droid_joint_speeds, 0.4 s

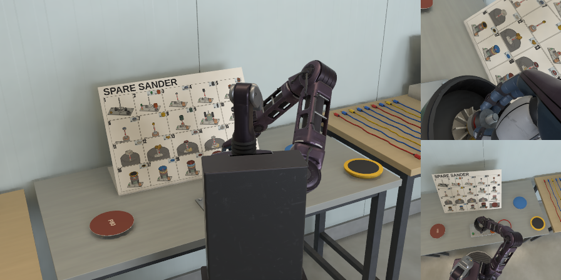R joints 142 20 -147 123 90 -11 44, 436 -10 152, 0 -1 -100, 62 78 -1, 19, tips 13 24 104, 20 54 105, 6 57 106, -8 34 50, -18 34 44. Torso joints 596. Base. Camera -1098 161 952, 91 -6 -42, -8 -100 -4

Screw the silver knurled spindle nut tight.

[-0.42, 0.09, 0.84, 0.21, -0.65, -1.78, 2.09, 0.95, 0.002, 0.011, -0.005, 0.001, -0.008, -0.004, -0.001, -0.008, -0.004, -0.002, 0.002, -0.003, 0.000, 0.001, -0.003, -0.002, 0.000, 0.000, 0.000]
